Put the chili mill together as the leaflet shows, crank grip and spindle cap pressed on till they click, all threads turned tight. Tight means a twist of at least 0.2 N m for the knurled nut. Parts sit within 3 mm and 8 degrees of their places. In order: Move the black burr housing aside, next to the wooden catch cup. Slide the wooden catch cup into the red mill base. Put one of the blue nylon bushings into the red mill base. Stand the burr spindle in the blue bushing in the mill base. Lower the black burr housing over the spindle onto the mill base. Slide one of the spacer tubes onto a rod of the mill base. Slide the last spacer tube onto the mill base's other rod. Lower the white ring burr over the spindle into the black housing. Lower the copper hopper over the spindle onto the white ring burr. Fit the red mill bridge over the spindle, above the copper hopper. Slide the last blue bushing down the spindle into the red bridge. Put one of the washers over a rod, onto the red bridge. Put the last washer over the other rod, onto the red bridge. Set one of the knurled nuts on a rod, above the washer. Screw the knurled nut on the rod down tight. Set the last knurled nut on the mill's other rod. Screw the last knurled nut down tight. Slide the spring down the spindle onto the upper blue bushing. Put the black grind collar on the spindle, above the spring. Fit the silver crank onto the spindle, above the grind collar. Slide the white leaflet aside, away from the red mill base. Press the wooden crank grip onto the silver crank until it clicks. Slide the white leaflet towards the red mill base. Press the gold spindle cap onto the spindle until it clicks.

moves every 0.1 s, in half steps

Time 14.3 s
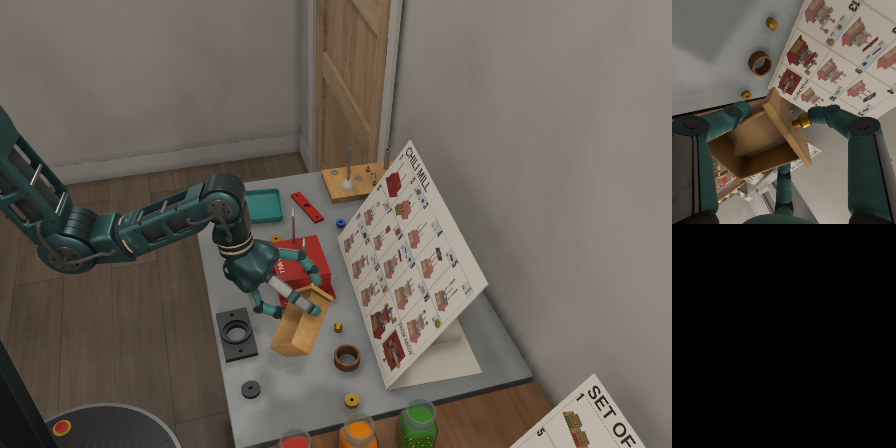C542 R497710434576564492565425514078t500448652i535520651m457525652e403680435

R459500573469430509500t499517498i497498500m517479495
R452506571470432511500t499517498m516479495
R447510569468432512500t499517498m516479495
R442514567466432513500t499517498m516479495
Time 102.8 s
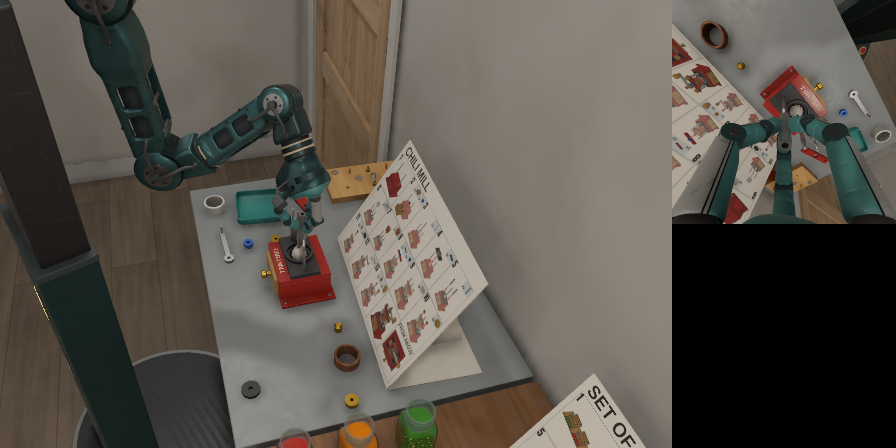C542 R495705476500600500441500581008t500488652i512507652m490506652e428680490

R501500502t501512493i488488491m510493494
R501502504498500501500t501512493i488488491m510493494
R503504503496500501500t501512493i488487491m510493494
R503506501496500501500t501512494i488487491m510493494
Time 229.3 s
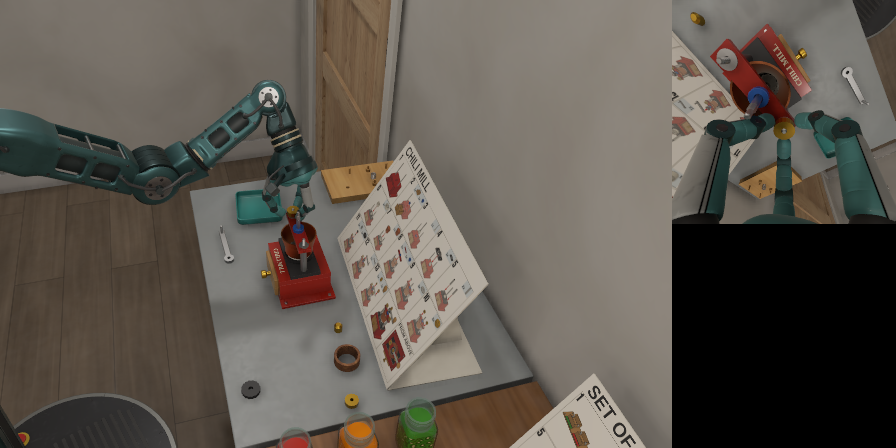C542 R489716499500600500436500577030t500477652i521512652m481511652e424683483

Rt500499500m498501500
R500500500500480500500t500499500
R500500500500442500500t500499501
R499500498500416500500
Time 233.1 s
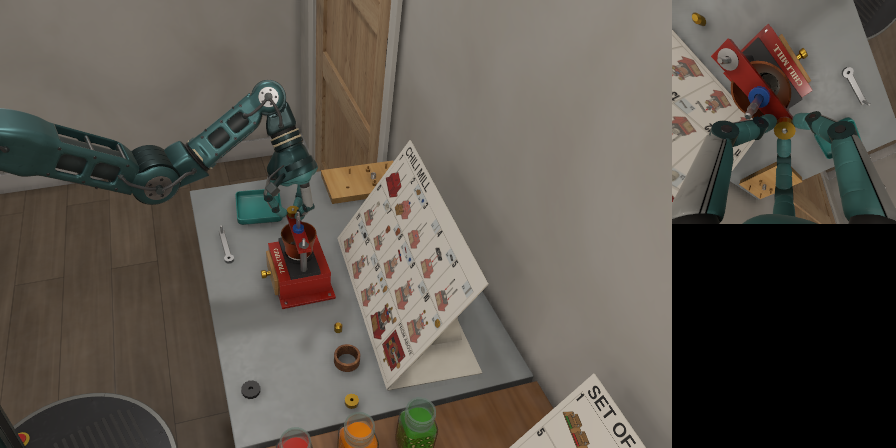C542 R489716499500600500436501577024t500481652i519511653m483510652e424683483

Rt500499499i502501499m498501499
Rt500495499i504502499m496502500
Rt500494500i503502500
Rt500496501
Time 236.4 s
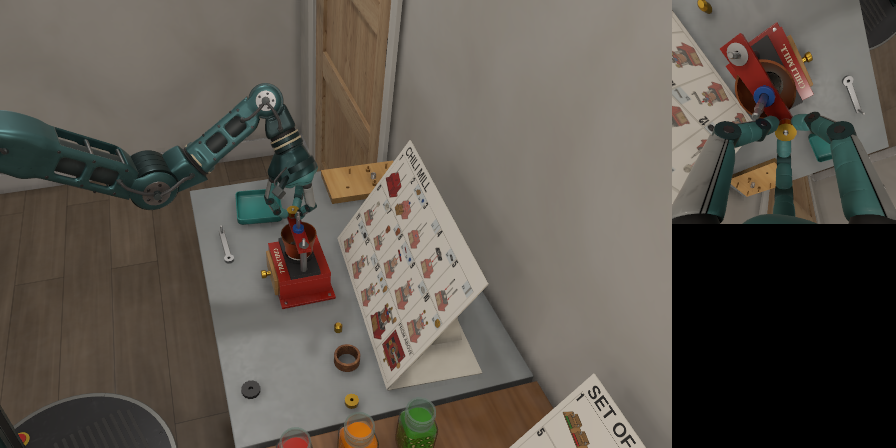C542 R489716499500600500431500573019t500485651i516510652m484509652e423685482

R498498505498528501500
hold
R499500503500502500500
hold
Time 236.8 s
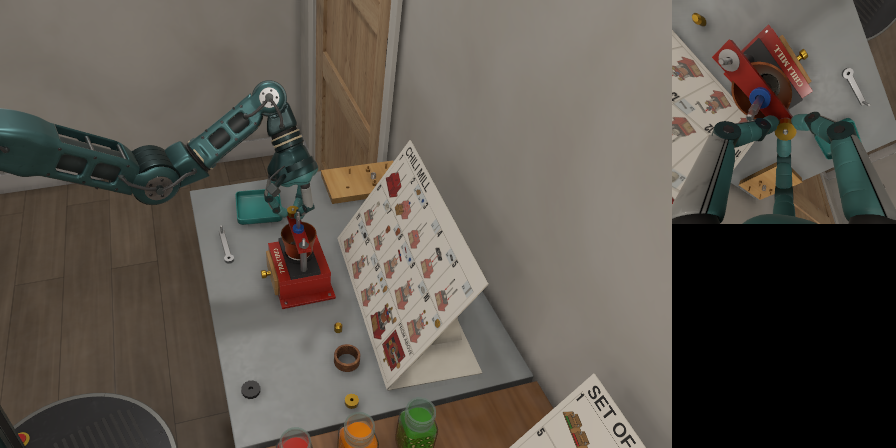C542 R489716499500600499436501577019t500484652i517510652m485509651e424683483

Rt500511495i484491492m515492492
Rt500499500i499500500m501500500
Ri501500500m499500500
Rt500499500i501501500m499501500
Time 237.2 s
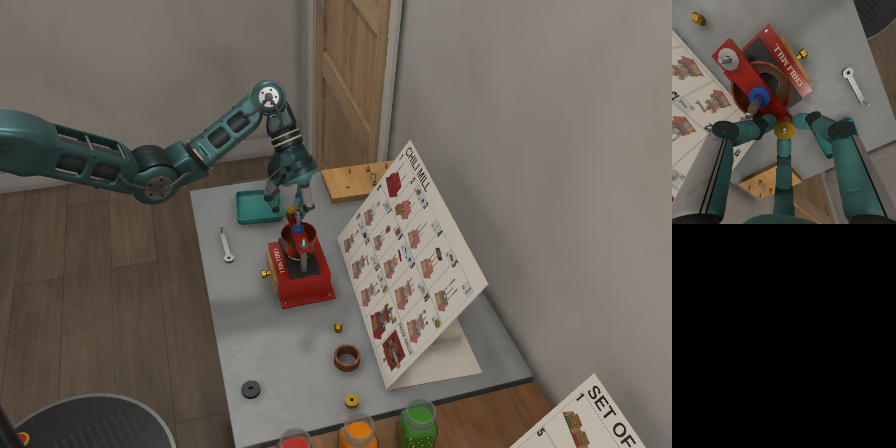C542 R489716499500600500436501577023t500481652i519511653m483510652e424683483

R498500501t500499499i501501499m498501499
Rt500499499i502501499m498501499
Rt500494499i505503499m495503500
Rt500493500i504502500
hold
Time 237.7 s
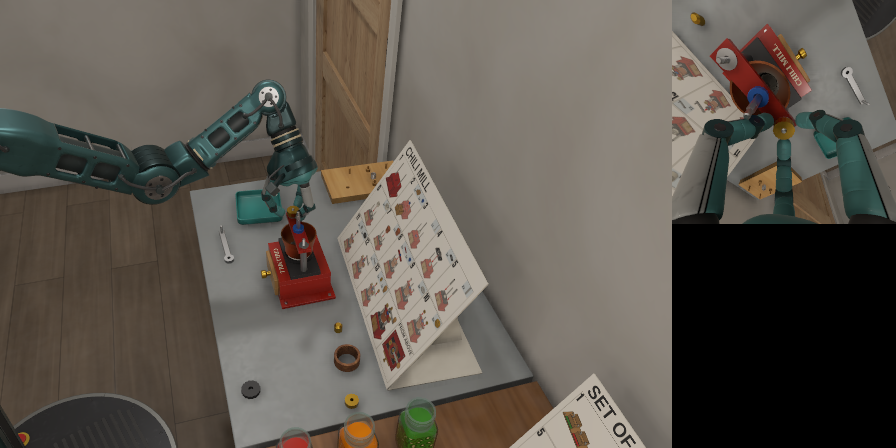C542 R488716499500600500436500577033t500475652i522513652m479512652e424683483

Rt500498501m498501501
hold
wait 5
R500490500
R500472500
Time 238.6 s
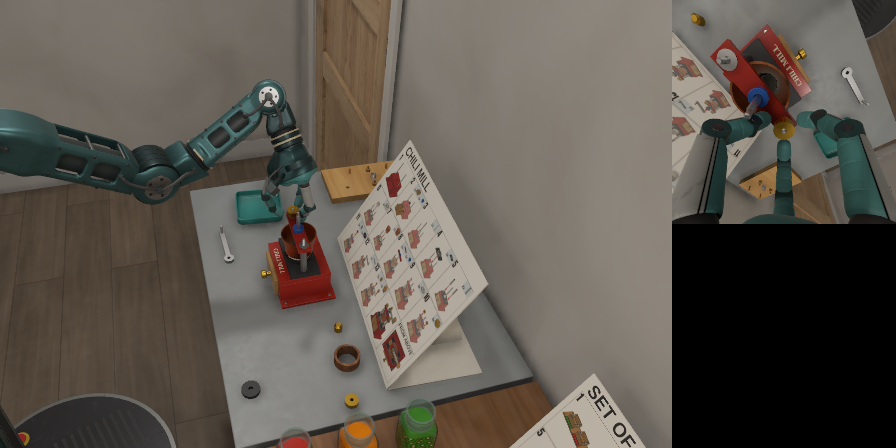C542 R488715499500600500437500577036t500473652i523513652m477513653e424683483

R503458497
R505450492500502500500
R509448478499504498500
R513450461499506498500
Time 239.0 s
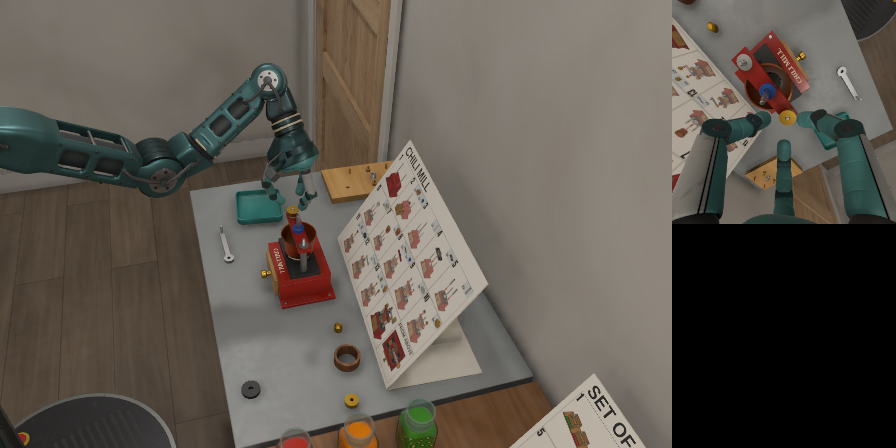C542 R490705497501600499438501578036t500473652i523513652m477513653e427679484

R517460436499510498500
R517466408499514496500
R513476393499516496500
R508484384499518496500
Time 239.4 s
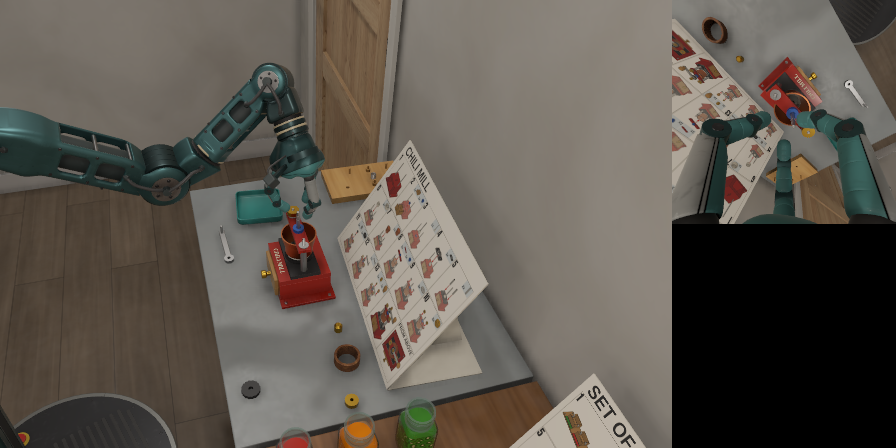C542 R493698479503600499445503584036t500473652i523513652m477513653e431678475

R503492382499520496500
R496498382499520498500
R488500383497520499500
R483502385497520497500
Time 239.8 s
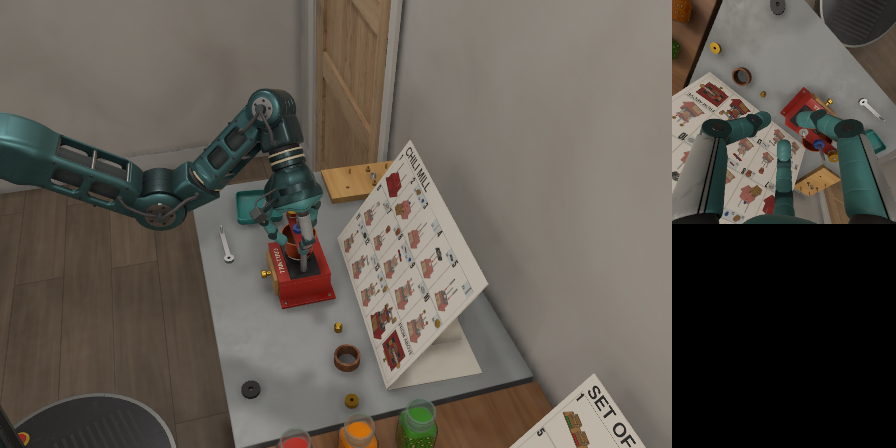C542 R493697453505600498458504591036t500473652i523513652m477513653e432682462

R476506385497520497500
R471506387497520499500
R462508388497522499500
R456512393497522499500
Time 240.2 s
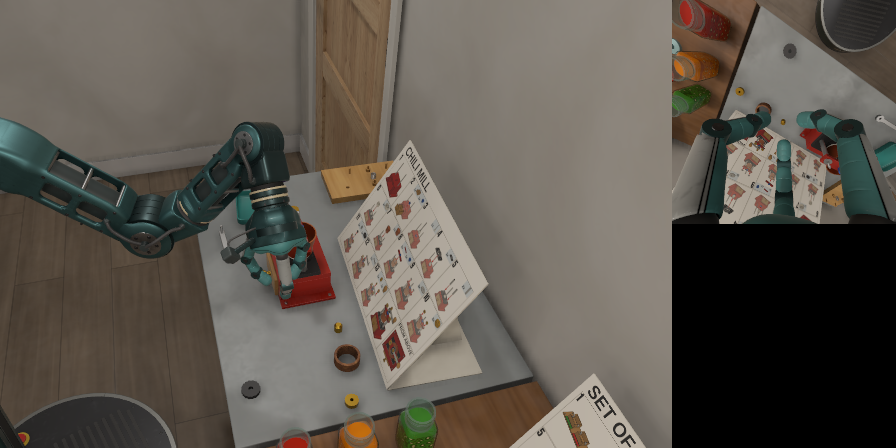C542 R487698429507600495473506596036t500473652i523513652m477513653e430686449

R448516396496522500500
R443518400498522501500
R440524409499522503500
R437532423501520502500
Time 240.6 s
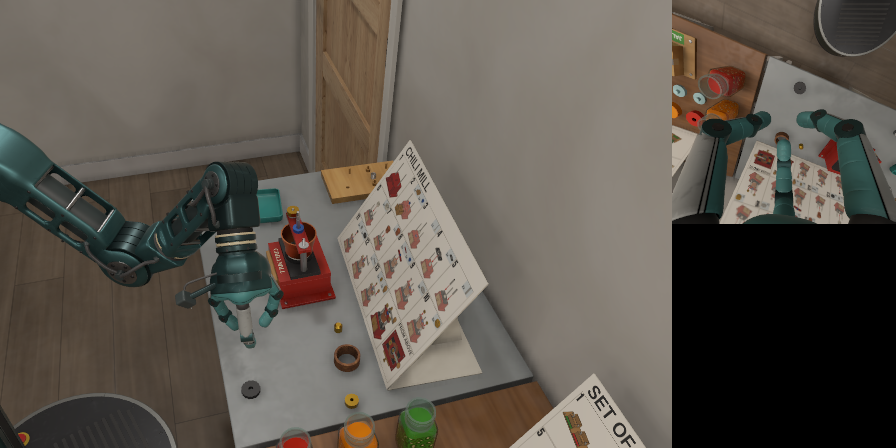C542 R475702407505600494489507599036t500473652i523513652m477513653e423692438

R446538448501516504500
R462540474503512503500
R480530492503506503500
hold
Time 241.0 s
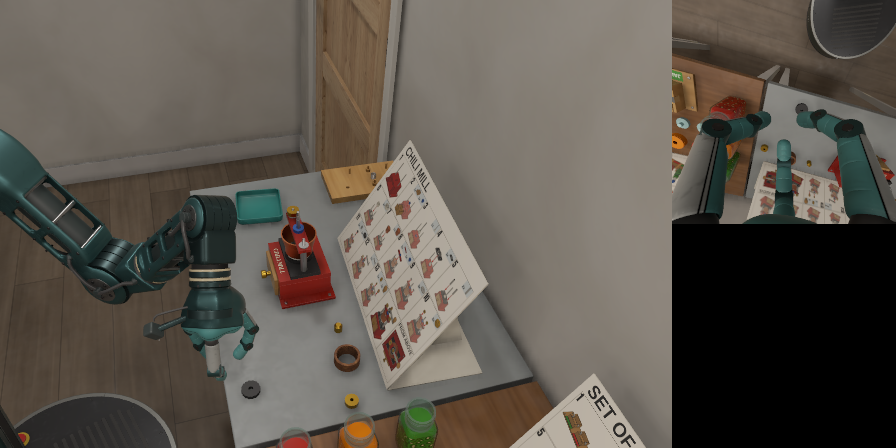C542 R466710400503600496498505600036t500473652i523513652m477513653e417697434

hold
hold
B503500500
B511500500
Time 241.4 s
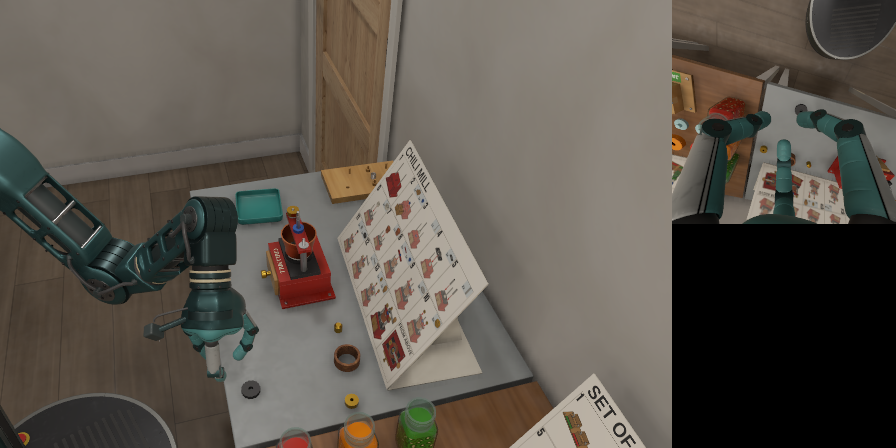C542 R466710400503600496498504600036t500473652i523513652m477513653e417697434

B523500500
B535500500
B546500500
B555500500
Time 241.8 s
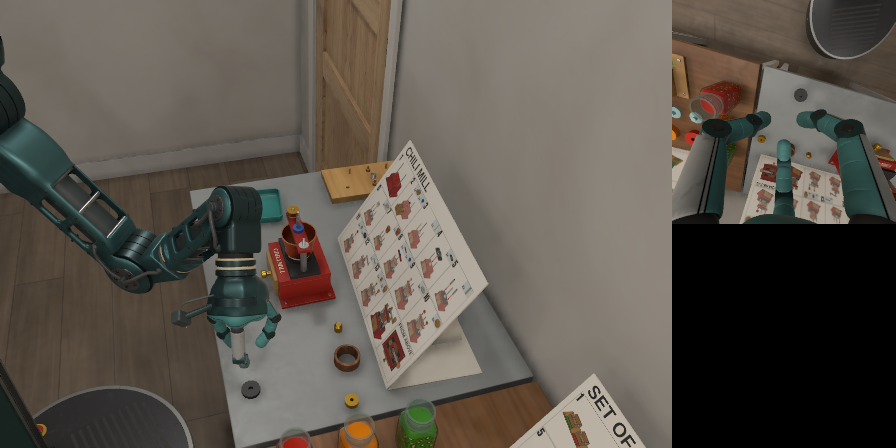C542 R477710408503600496498504600036t500473652i523513652m477513653e428697442

R503502503 B561500500
B564500500
B565500499
B563500499
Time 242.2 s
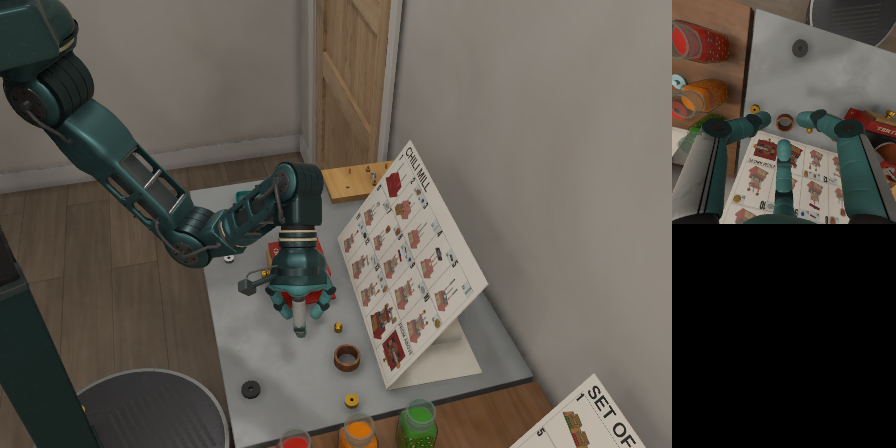C542 R499710424503600495498505600036t500473652i523513652m477513653e450697458

B559500500
B554500500
B546500500
B535500500
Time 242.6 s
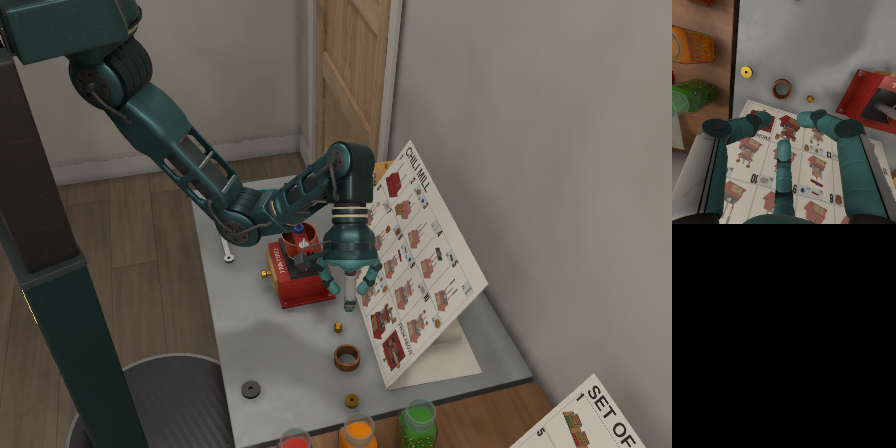C542 R519710438502600495498505600036t500473652i523513652m477513653e469697472

B523500500
B511500500
hold
hold
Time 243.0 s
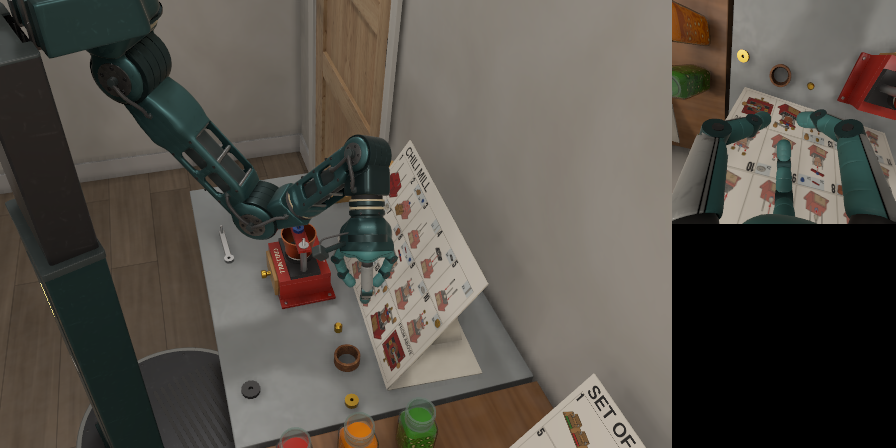C542 R524710441502600495498505600036t500473652i523513652m477513653e474697476

hold
hold
hold
R491522482497504503500
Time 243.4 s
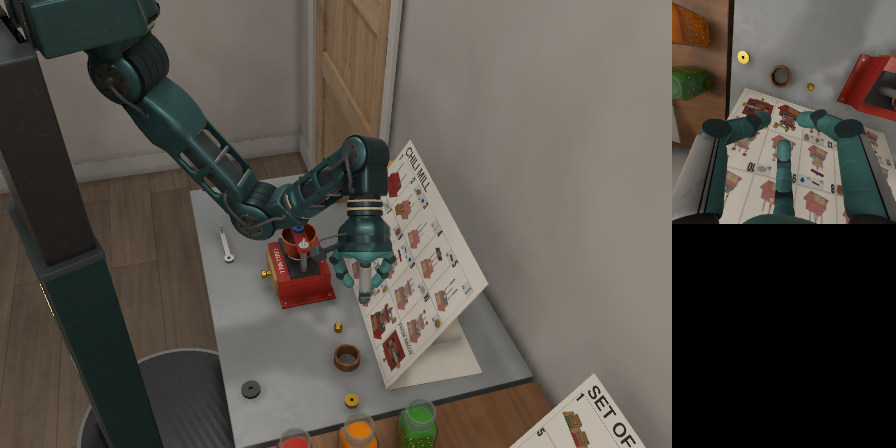C542 R523710441503600495498505600036t500473652i523513652m477513653e474697476

R482546458496510506500
R488568438507514512500
R499580428519516516500
R501586418512520510500
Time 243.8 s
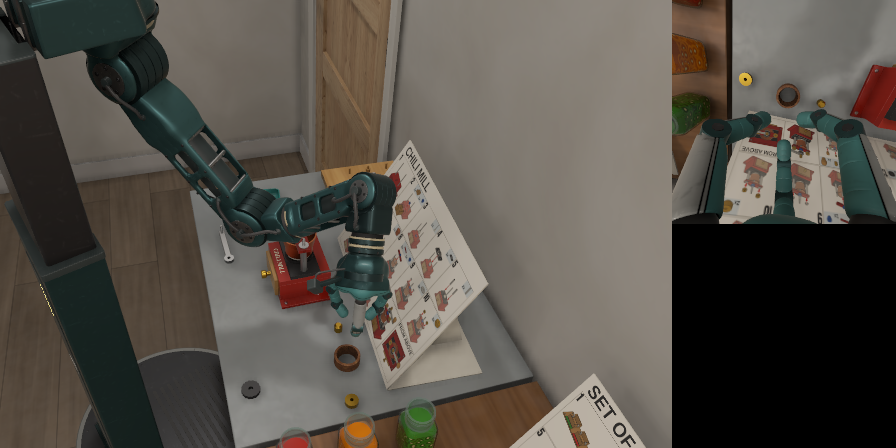C542 R521723430493600501507500600036t500473652i523513652m477513653e472697470

R503584416500520500500
R498578422493518492500
R494570432493516488500
R493556452496512489500
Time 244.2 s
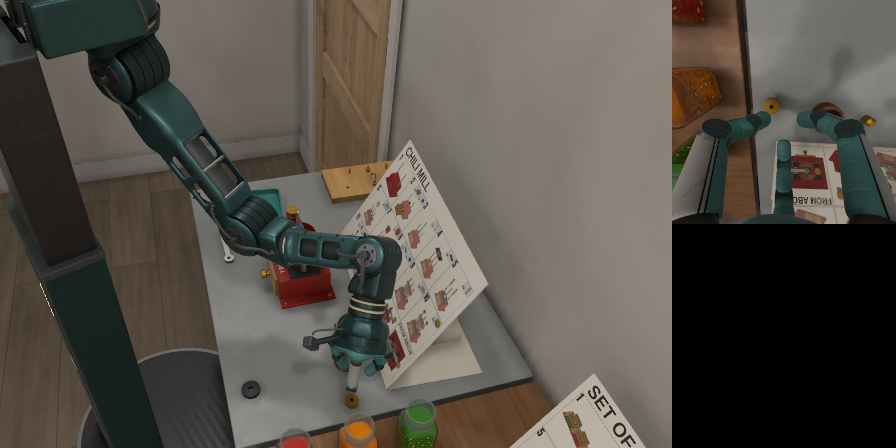C542 R521741413496600501521500598036t500473652i523513652m477513653e470695462

R494540472497506493500
R498522490498502494500
hold
hold
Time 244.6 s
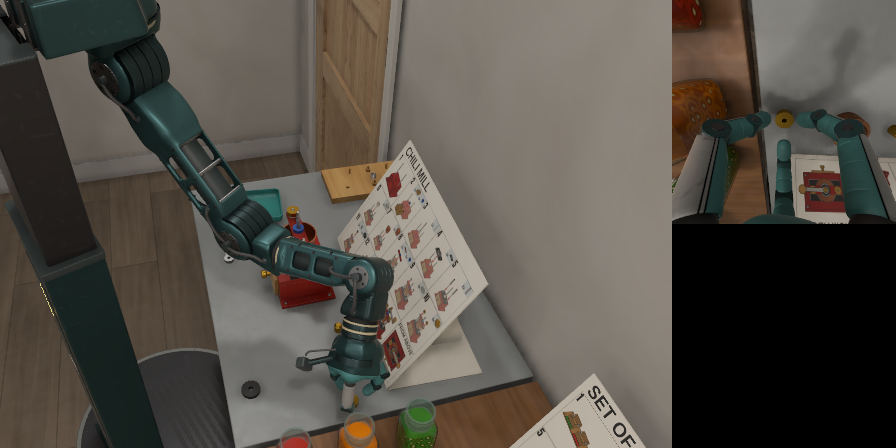C542 R520746409500600500524500597036t500473653i523513652m477513653e469696461

hold
hold
hold
hold
R500514500
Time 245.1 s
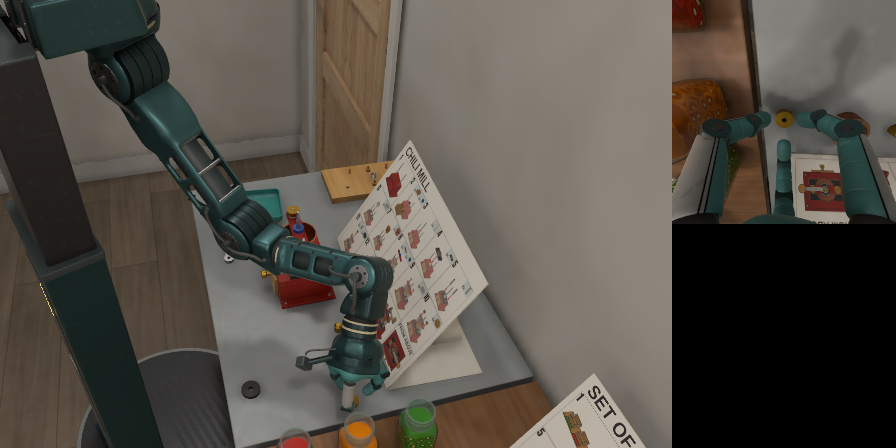C542 R520746409500600500524500597036t500473653i523513652m477513653e469696462

R500526500
R498528501
R500524500
R500514500
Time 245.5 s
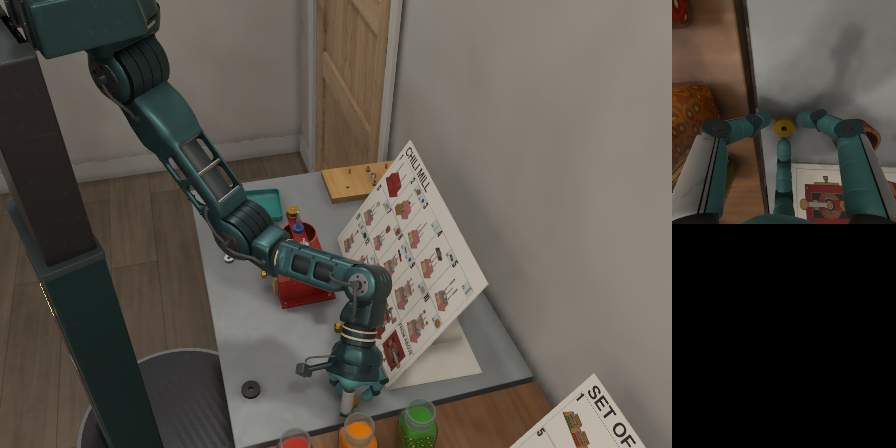C542 R520752409500600500523500597036t500473652i523513652m477513653e468697462

hold
hold
Rt500505500i497498501m504498500
hold
Rt500505500i496498500m504497500
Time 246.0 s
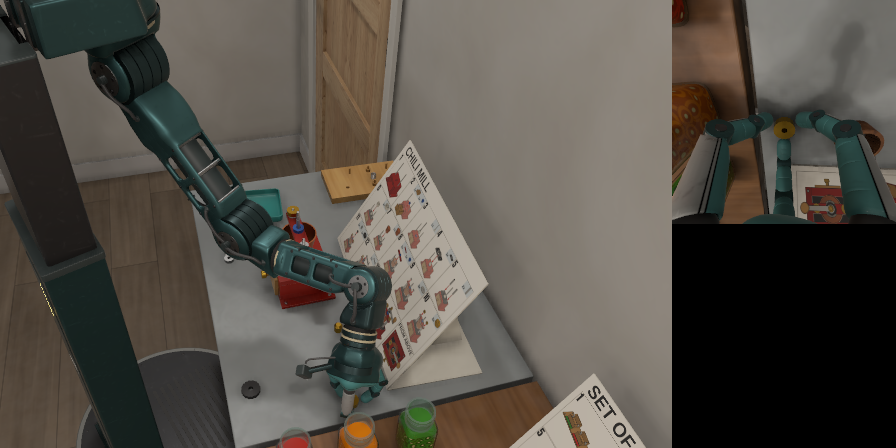C542 R520752409500600500523500597031t500477653i521512653m480512653e468697462

R500502500t500505500i495497500m504497500
Rt500505500i495497500m504497500
Rt500505500m504497500
Rt500501499i498499499m502499499
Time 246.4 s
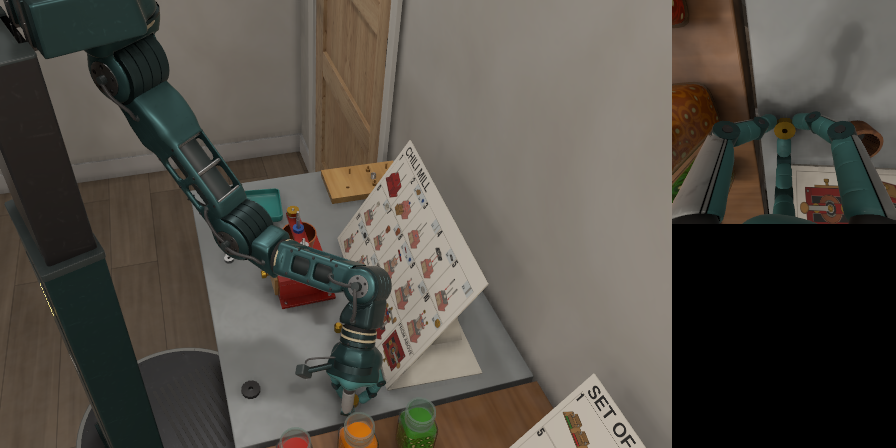C542 R520752409500600500523500597022t500481653i518510653m483510653e468697462

Rt500505497i493496496m507496496
Rt500509495i488493493m512493493
Rt500511495i486492493m514492493
R501488502
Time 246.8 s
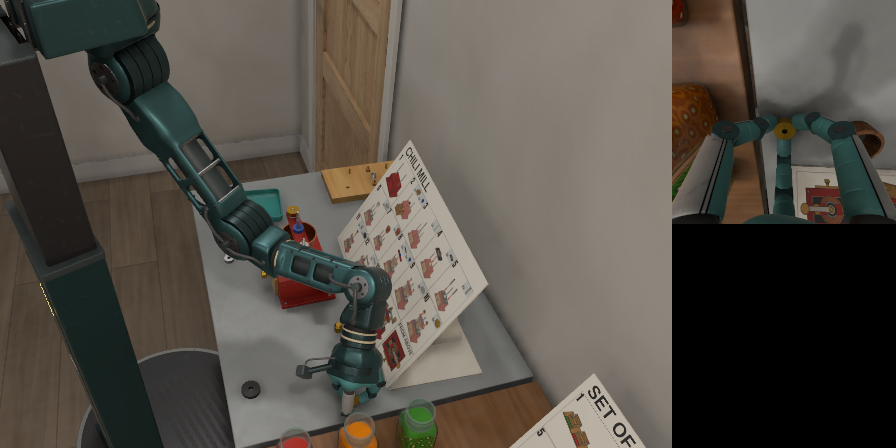C542 R520752409500600500524500597020t500482652i517510652m484509652e468697462

R502468506500498500500
R505452524503490501500
R507448557504476500500
R503452588506464500500
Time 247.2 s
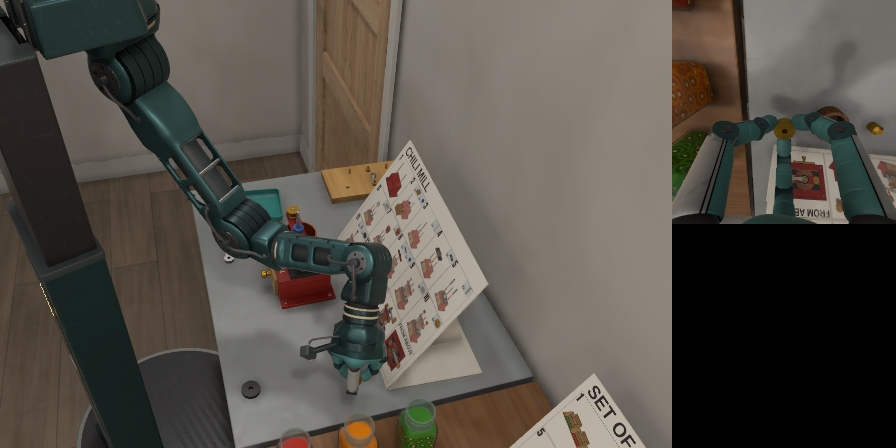C542 R521742418500600502512498599020t500482652i517510652m485509652e467699465

R496460610506456500500
R488468616504450500500
R479476610504448500500
R478488589504456500500
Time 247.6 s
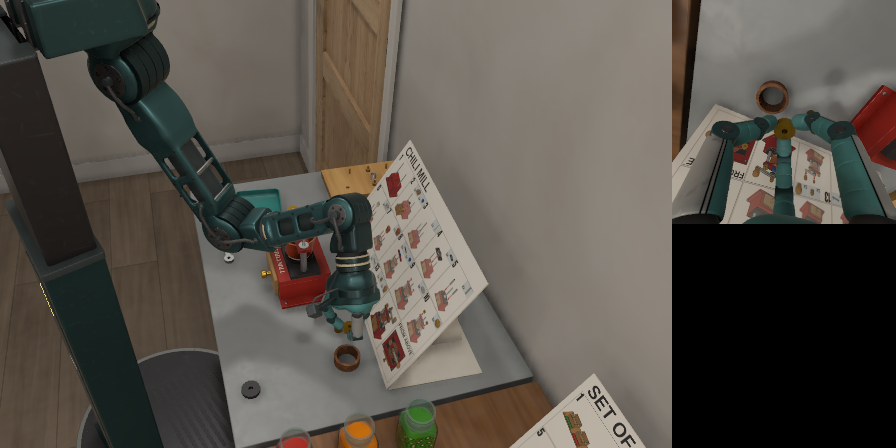C542 R518736441499600504476496597020t500482652i517510652m485509652e460706476

R481502563503470501500
R487508535502482499500
R494506513502492499500
R499502503
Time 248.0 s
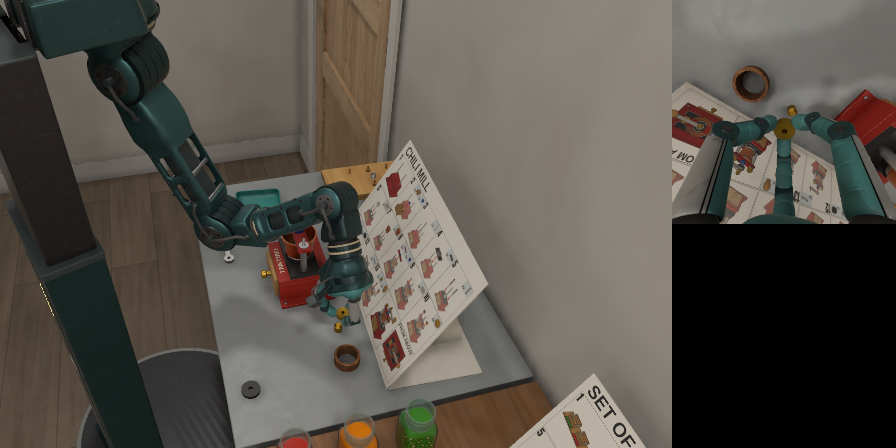C542 R515737448499600505465495594020t500482652i517510652m485509652e455710480

hold
hold
R500496500
R500488500e500488500
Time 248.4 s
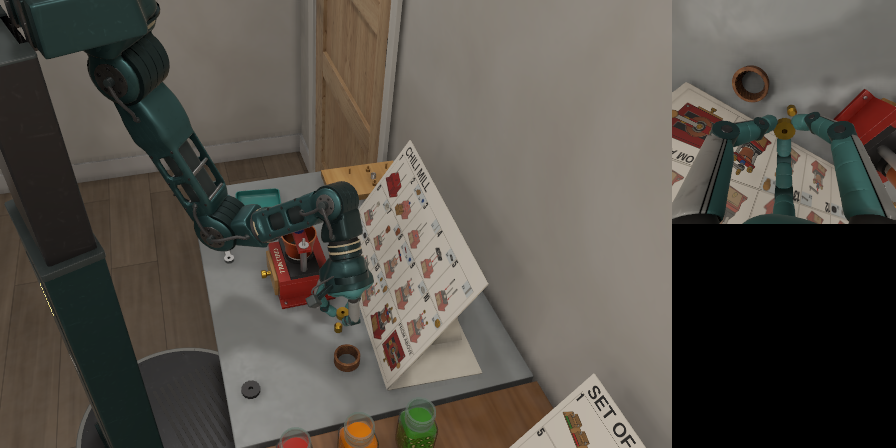C542 R515737448499600505465495594020t500482652i517510652m485509652e455709480

R500474500e500472500
R500462500e500460500
R500452500e502456499
R500444500e506454498
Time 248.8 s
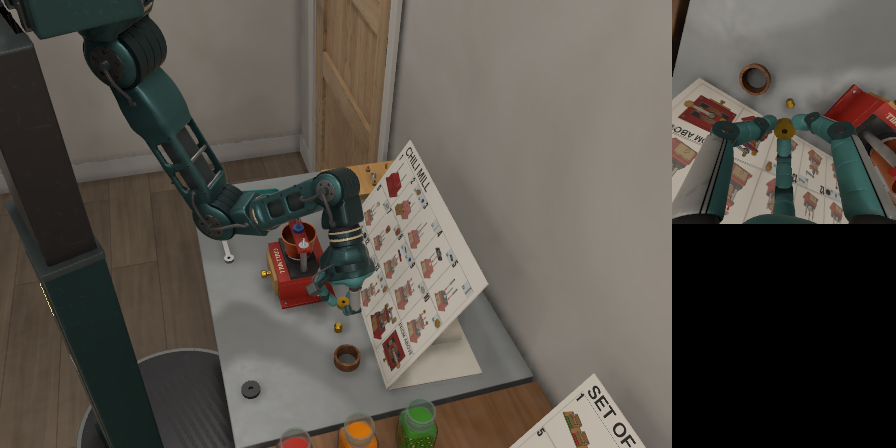C542 R515727448499600505465495594020t500482652i517510652m485509652e455702480

R500450500e504456499
R500458500e500458500
R500460500e500458500
R500458500e500458500
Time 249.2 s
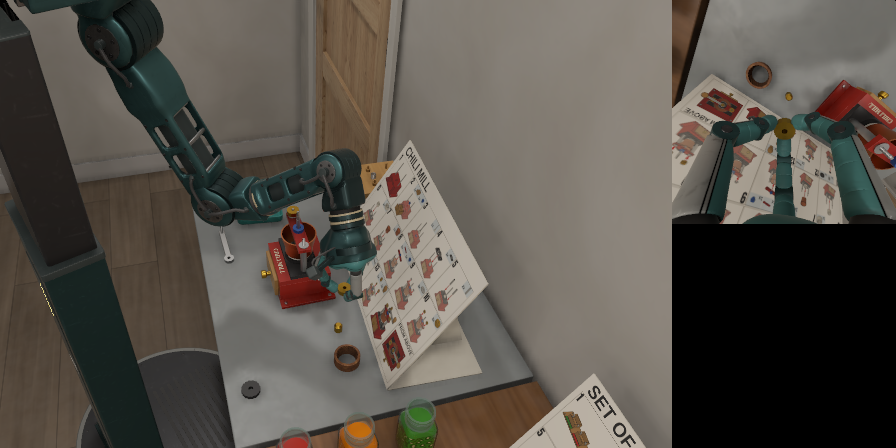C542 R516718448499600505465495594020t500482652i517510652m485509652e456693480

R498458501e500458500
R498458501e500458500
R500460500e500458500
R500458500e500458500
